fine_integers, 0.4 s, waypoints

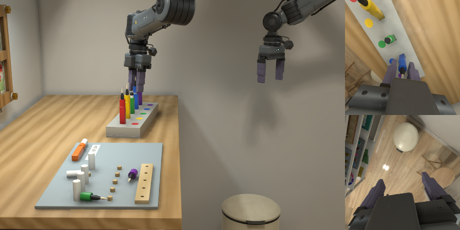R 80 -250 139, 0 0 -100, -17 -99 0, 94. L 415 124 113, 1 10 -99, 100 -8 0, 30. Base. Camera -761 1309 437, 63 -74 -25, -76 -65 0
8039,-24970,13945,-31263,2685,-33,9400,41509,12358,11302,-22593,-20781,-1107,2957,0,0,0

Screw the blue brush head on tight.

8048,-24958,14004,-31263,2684,-37,9400,41499,12408,11257,-17888,-25824,122,2956,-2,-4,-2
